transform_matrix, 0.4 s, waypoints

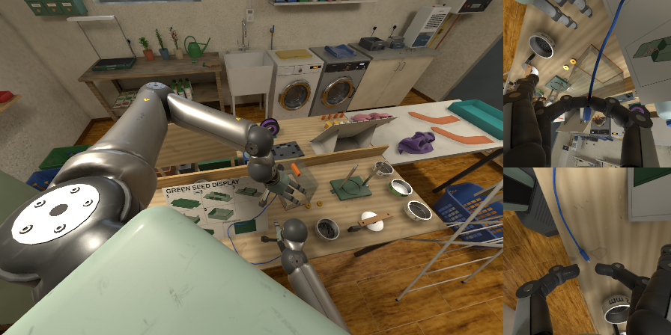R 342 29 87, 4 2 -100, 83 55 5, 21, tips 0 -20 129, 23 103 129, 0 19 131, -23 103 129. L 476 129 284, 46 -17 -87, 12 98 -13, 0, tips 0 12 129, 23 -78 145, 0 -6 131, -23 -78 145. Base. Camera 119 42 836, 53 34 -78, 53 -85 0
right matrix: -0.550 0.834 0.044 0.342 0.835 0.549 0.024 0.029 -0.004 0.051 -0.999 0.087; gripper: 0.021; thumb: 0.000 -0.020 0.129; index: 0.023 0.103 0.129; middle: 0.000 0.019 0.131; ring: -0.023 0.103 0.129
left matrix: -0.882 0.115 0.457 0.476 0.040 0.984 -0.172 0.129 -0.469 -0.133 -0.873 0.284; gripper: 0.000; thumb: 0.000 0.012 0.129; index: 0.023 -0.078 0.145; middle: 0.000 -0.006 0.131; ring: -0.023 -0.078 0.145
base: 0.000 0.000 0.000

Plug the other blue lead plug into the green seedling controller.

right matrix: -0.866 0.498 0.035 0.334 0.499 0.865 0.047 0.018 -0.007 0.058 -0.998 0.001; ring: -0.023 0.102 0.129
left thumb: 0.000 0.007 0.126; middle: 0.000 0.002 0.126; ring: -0.023 -0.078 0.144
